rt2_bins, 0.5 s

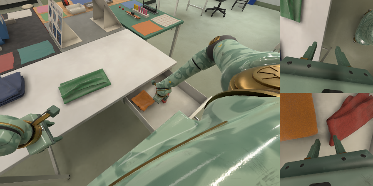R 357 -417 734, 17 -21 -96, 15 -96 23, 40. L 410 137 971, 34 -8 -94, -94 0 -34, 56. Base. Head -38 55. Camera 107 -44 1413, 45 -35 -82, -61 -79 0

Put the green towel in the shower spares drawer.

0 123 140 171 152 126 154 144 128 128 128 128 128 128 125 128 128 128 128 128
